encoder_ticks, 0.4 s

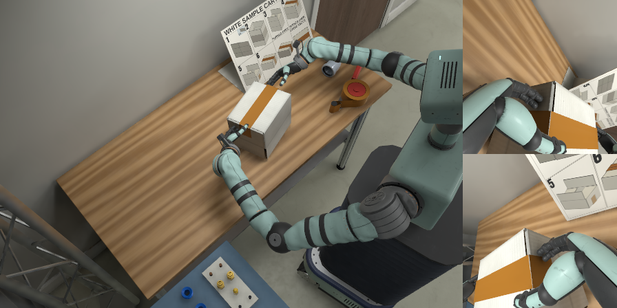R joints 49 40 -31 73 115 -64 91, 603 -116 178, -8 99 -10, 68 -1 -73, 66, tips 13 1 104, 19 79 105, 4 78 105. L joints 44 38 -27 76 112 -60 95, 603 114 177, 1 -100 -1, -65 -1 76, 64, tips 13 0 104, 18 -78 105, 4 -76 105. Torso joints 261. Base. Camera 118 763 1419, 31 -38 -87, -81 -58 -4
2600,2505,1698,2879,3358,1322,3079,66,13,1,104,19,79,105,4,78,105,2554,2484,1740,2910,3318,1363,3133,64,13,0,104,18,-78,105,4,-76,105,261,0,0,2048

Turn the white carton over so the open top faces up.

2614,2509,1670,2870,3394,1294,3173,67,13,0,104,17,83,104,4,78,105,2576,2498,1706,2901,3361,1314,3226,68,13,0,105,18,-79,105,2,-83,106,261,0,0,2048
